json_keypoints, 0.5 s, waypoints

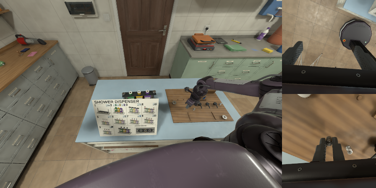R 394 -525 59, 0 1 -100, 33 -94 -1, 13. L 326 482 458, 0 0 -100, 0 -100 0, 110. Base. Head -17 52. Camera 126 -23 751, 59 -18 -79, -30 -95 0
{"right": {"points": [394.0, -525.2, 178.7, 388.4, -509.0, 58.8, 399.3, -540.1, 58.7]}, "left": {"points": [325.8, 482.2, 577.9, 325.5, 417.2, 457.9, 325.6, 547.2, 457.9]}, "base": [0.0, 0.0, 0.000], "head": [-0.304, 0.906]}

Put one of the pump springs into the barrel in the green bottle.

{"right": {"points": [471.1, -373.3, 252.7, 467.5, -363.1, 132.7, 474.1, -382.5, 132.6]}, "left": {"points": [326.1, 483.4, 577.6, 325.8, 418.2, 457.7, 325.9, 548.2, 457.5]}, "base": [0.0, -0.1, 0.000], "head": [-0.301, 0.906]}
